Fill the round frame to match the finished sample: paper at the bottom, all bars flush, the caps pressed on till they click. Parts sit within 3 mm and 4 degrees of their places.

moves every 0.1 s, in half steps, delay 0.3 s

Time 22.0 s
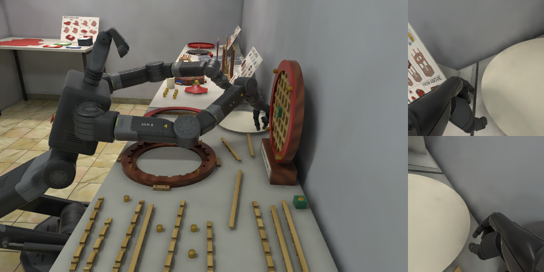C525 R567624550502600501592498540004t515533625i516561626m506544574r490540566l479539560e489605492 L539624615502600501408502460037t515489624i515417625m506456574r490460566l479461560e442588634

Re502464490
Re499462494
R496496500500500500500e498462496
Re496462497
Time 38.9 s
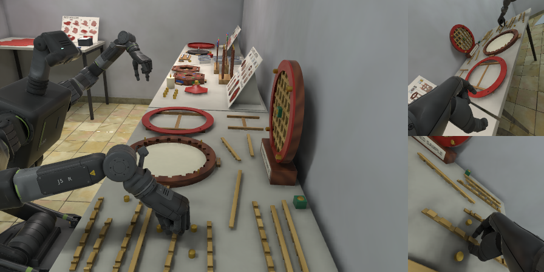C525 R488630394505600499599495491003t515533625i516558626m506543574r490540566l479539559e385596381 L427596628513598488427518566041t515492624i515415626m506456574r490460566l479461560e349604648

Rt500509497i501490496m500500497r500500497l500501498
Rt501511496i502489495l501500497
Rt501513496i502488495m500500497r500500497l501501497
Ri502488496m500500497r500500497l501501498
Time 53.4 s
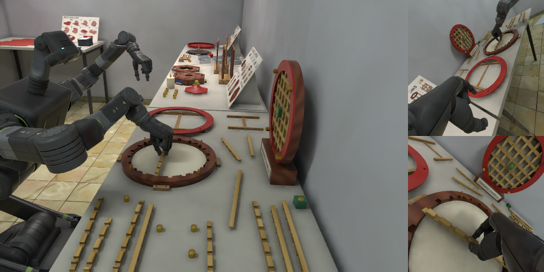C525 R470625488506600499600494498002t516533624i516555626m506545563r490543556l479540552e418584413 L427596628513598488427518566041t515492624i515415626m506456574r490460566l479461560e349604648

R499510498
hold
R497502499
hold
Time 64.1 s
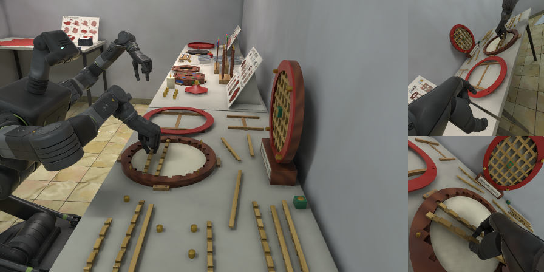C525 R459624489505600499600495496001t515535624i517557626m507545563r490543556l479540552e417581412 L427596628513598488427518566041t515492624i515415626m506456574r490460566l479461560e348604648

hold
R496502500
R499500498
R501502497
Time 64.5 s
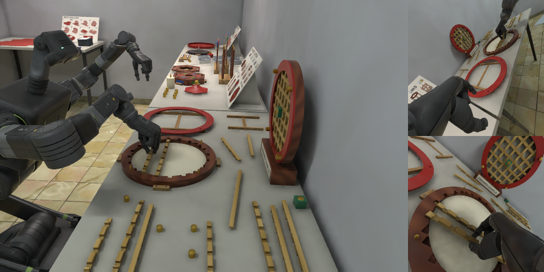C525 R459624489505600499600495493001t515535624i517557626m507545563r490543556l479540552e417582412 L427596628513598488427518566041t515492624i515415626m506456574r490460566l479461560e348604648

R503502496
R500500496
R497500495
hold
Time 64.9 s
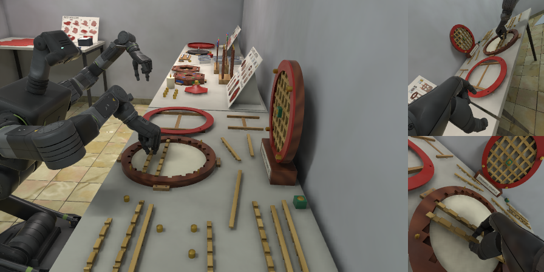C525 R459625489505600499600495493001t515535624i517557626m507545563r490543556l479540552e417582412 L427596628513598488427518566041t515492624i515415626m506456574r490460566l479461560e348604649

R497502499
R497502499
R497504499
R497506499
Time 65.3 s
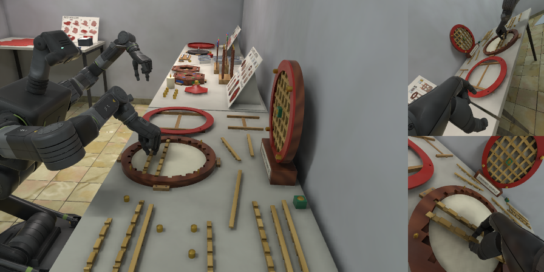C525 R459625488505600499600495493001t516535624i517557626m507545563r490543556l479540552e417582412 L427596628513598488427518566041t515492624i515415626m506456574r490460566l479461560e348604649

R497510499
R497508499
R499504498
hold
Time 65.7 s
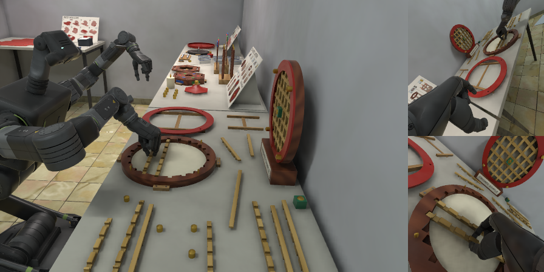C525 R459627488505600499600495493001t516535624i517557626m507545563r490543556l479540552e418583412 L427596628513598488427518566041t515492624i515415626m506456574r490460566l479461560e348604648

hold
Rt501505499i501495499l500500501
Rt500501500i500500501l500500501
Rt500499500i500501500l501500500
Rt500499500i500502500l501500500
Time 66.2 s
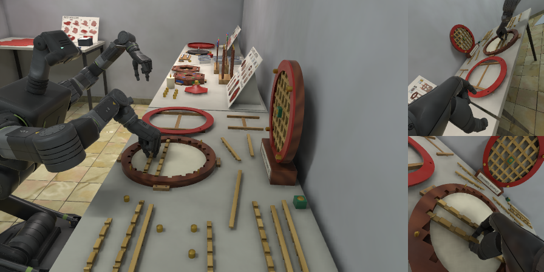C525 R459628488505600499600495493001t516535624i517557626m507545563r490543556l479540552e418584412 L427596628513598488427518566041t515492624i515415626m506456574r490460566l479461560e348604648

Rt500498500i500502499
Rt500497499i499503499
Rt500491499i499509499m500498503r500498504l500499502
Rt500490500i499509500m500497505r500499504l500500504
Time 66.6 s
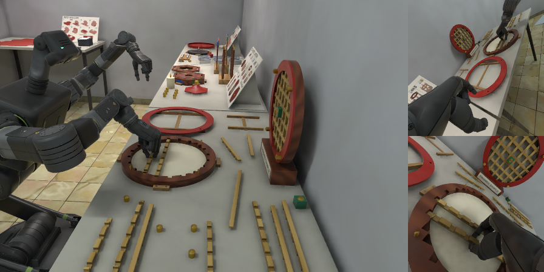C525 R459628488505600499600495493004t515533625i517559626m507545563r490543556l479540552e418584412 L427596628513598488427518566041t515492624i515415626m506456574r490460566l479461560e348604648

Rt500494500i499507500m500499507r500498507
Rm500500506l500500503
Rm500501506r500500503
Rm500500502r500500502l500500502
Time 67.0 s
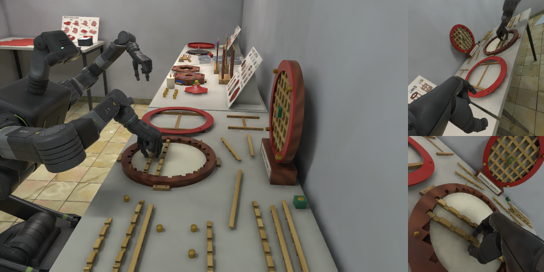C525 R459628488505600499600495493015t515525624i516568625m507542567r490542559l479539555e418584412 L427596628513598488427518566041t515492624i515415626m506456574r490460566l479461560e348604648

R497496499m500500502r500500502
R497494499m499501502l500500502
R497480499r500500502
R499458498
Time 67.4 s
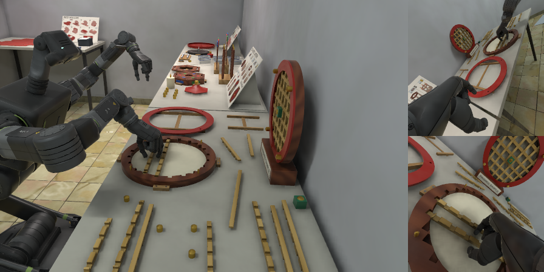C525 R459628488505600499600495493017t515524624i515569625m507543573r490541564l478540558e418584412 L427596628513598488427518566041t515492624i515415626m506456574r490460566l479461560e348604648

R497434484l501500501
R492420457499498498500e468466471
R486430422e446476440
R482458395500498500500
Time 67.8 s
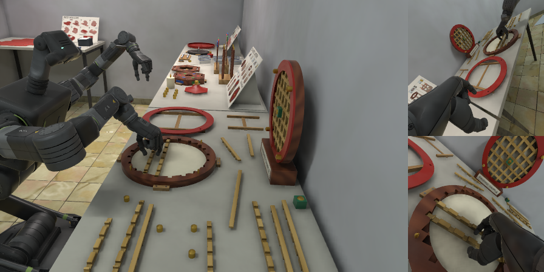C525 R459623488505600499600495493018t515524624i515569625m506544574r490541566l478539559e417581412 L427596628513598488427518566041t515492624i515415626m506456574r490460566l479461560e348604649

R480486378501498502500
R479496372
R478498373500498500500
R477498376500498500500e397532426
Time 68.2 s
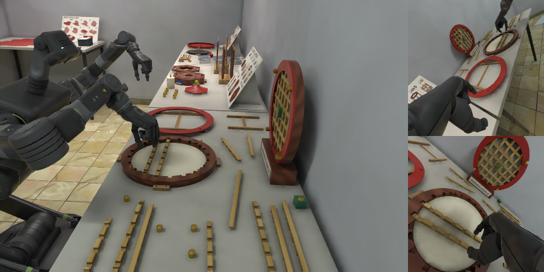C525 R457612473505600499600495494018t515524624i515570625m506544574r490541566l479539560e405580398 L427596628513598488427518566041t515492624i515415626m506456574r490460566l479461560e349604648

R477498376500498500500
R478496373500498500500
R479498372500498500500
R480498374500498500500
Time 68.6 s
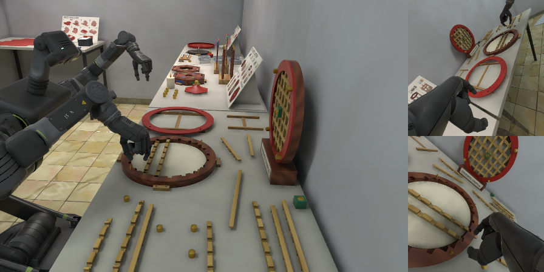C525 R453612446505600499600495496018t515524624i515570625m506544574r490541566l479539560e385587383 L427596628513598488427518566041t515492624i515415626m506456574r490460566l479461560e348604648

R478500375500498500500
R478498375500498500500
R478498375500498500500
R478498375500498500500
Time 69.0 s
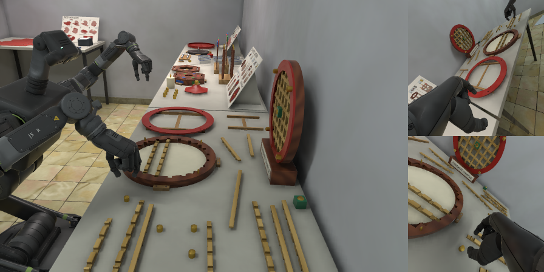C525 R450612422505600499600495497018t515524624i515570625m506544574r490541566l479539560e367594375 L427596628513598488427518566041t515492624i515415626m506456574r490460566l479461560e348604649

R477506376500498500500
R479516381500498500500
R483534401500498500500
R488548439e464516500
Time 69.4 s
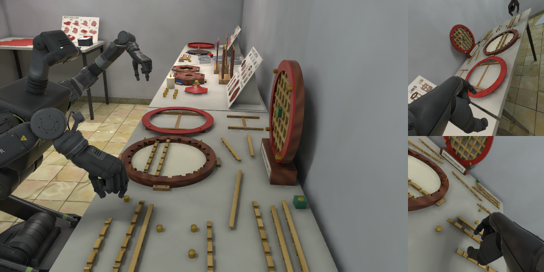C525 R447612401505600500600495498018t515524624i515570625m506544574r490541566l479539560e353598373 L427596628513598488427518566041t515492624i515415626m506456574r490460566l479461560e348604649

R493550472e475514499
R498536492e487510500
R499514498e493502499
Re497500499
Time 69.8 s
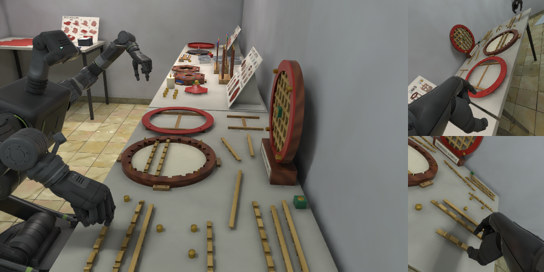C525 R444619385505600500600495500018t515524624i515570625m506544574r490541566l479539560e345601373 L427596628513598488427518566041t515492624i515415626m506456574r490460566l479461560e349604649

R498500501
hold
hold
hold
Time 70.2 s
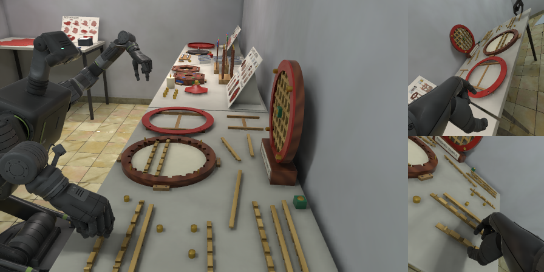C525 R444623384505600500600495500018t515524624i515570625m506544574r490541566l479539560e344601373 L427596628513598488427518566041t515492624i515415626m506456574r490460566l479461560e349604649

hold
R497514504t500504500i500495500
R496530506499502498500
R495536504i500495500
R496528502t500503501i500495500
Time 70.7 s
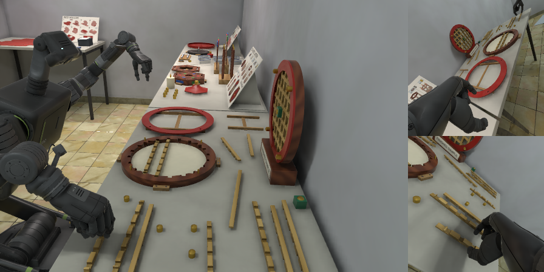C525 R444623384505600500600495500018t515524624i515569625m506544574r490541566l479539560e344601373 L427596628513598488427518566041t515492624i515415626m506456574r490460566l479461560e349604648

R498516501i500495500
R498510501t499504500i500494500
Rt499506500i500494500
Rt500506500i501494500
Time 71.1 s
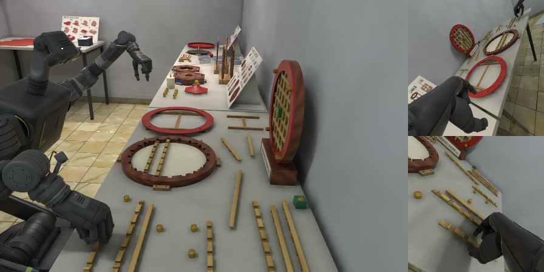C525 R444629385505600500600495499010t515529624i516563626m506544574r490541566l479539560e342602374 L427596628513598488427518566041t515492624i515415626m506456574r490460566l479461560e349604649

Rt500505500i501494500
Rt501503499i501496499
Rt501506498i501492497m500500498r500500498l500500499
Rt501511496i502489495m501500497r500500497l500500497
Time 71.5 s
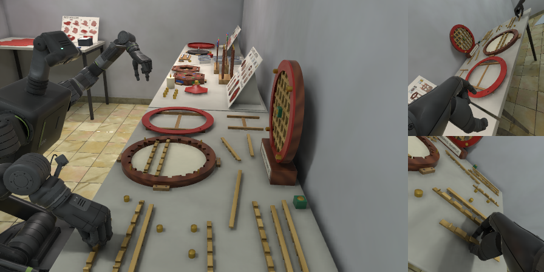C525 R444630385505600500600494499003t515533625i516558626m506544575r490541566l479539560e342602374 L427596628513598488427518566041t515492624i515415626m506456574r490460566l479461560e349604649

hold
Rt501512496m500500497r500500497l501500497
Ri501489497m500500497r500500497l501501498
R497484499t501511497m500500497l501501498
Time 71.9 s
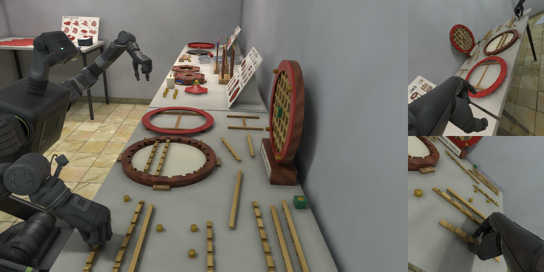C525 R444630385505600500600495499001t515533624i516556625m506544572r490541564l479539558e342602374 L427596628513598488427518566041t515492624i515415626m506456574r490460566l479461560e349604649

R497458499m500500497r500500497l500500498
R501428511
R502406530t502511497m500500497r500500497l500500498
R501414562
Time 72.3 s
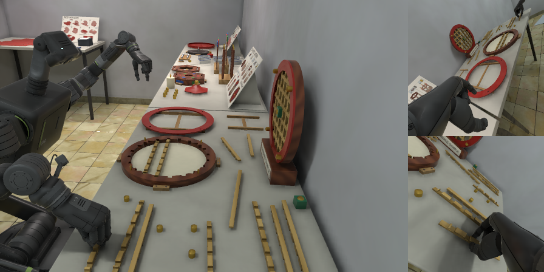C525 R444629385506600500600494499001t515534624i516556626m506544569r490541561l479540555e342601373 L427596628513598488427518566041t515492624i515415626m506456574r490460566l479461560e349604649

R504444594i502489496m500500497r500501498l500501498
R505478618
R507494628m500501497r499501498
R506498631e564478504
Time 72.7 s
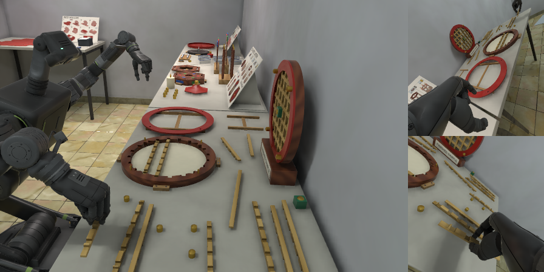C525 R444614393506600500600494499001t515534624i516556626m506544566r490541558l479540553e350599373 L427596628513598488427518566041t515492624i515415626m506456574r490460566l479461560e349604649

R505500629r499501499l500501499e572472507
R505498629e581466511
R506498626e591464522
R507498628e603464532
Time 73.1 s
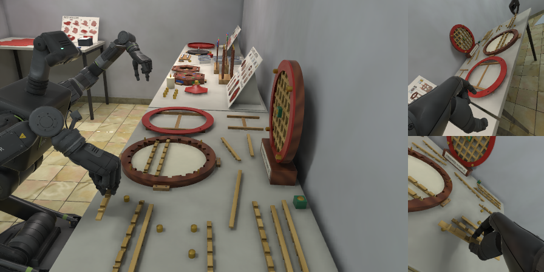C525 R445612420506600499600494499002t515534624i516556626m506545563r490542556l478541551e362595374 L427596628513598488427518566041t515492624i515415626m506456574r490460566l479461560e348603649

R507498628e608460543
R505498629e611458554
R505498629502502499500e610452566
R505498629
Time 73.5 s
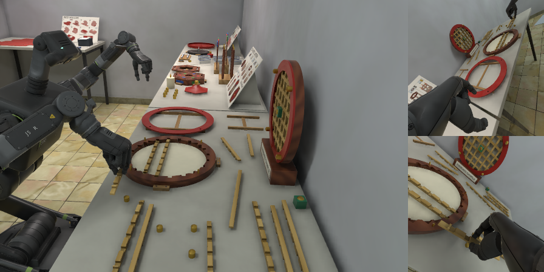C525 R447612442506600499600494499002t515534624i516556626m506545563r490542556l478542551e380589380 L427596628513598488427518566041t515492624i515415626m506456574r490460566l479461560e349604648

R506500626
R507506623500500500500
R505520620e591474603
R502538595e567488583
